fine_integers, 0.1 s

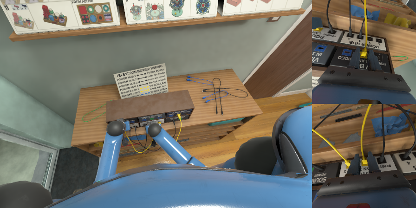R 420 -46 34, 42 0 -91, 0 100 -1, 25. L 429 135 124, 44 0 -90, -1 100 0, 26. Base. Camera 98 -12 873, 52 -9 -85, -17 -99 0
42037,-4592,3387,-40,27042,-75,2488,42896,13512,12421,-80,26869,35,2574,0,0,0

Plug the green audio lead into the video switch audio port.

40929,-4600,5460,-34,27037,-81,2088,41789,13503,14494,-84,26864,36,2074,-22,2,1
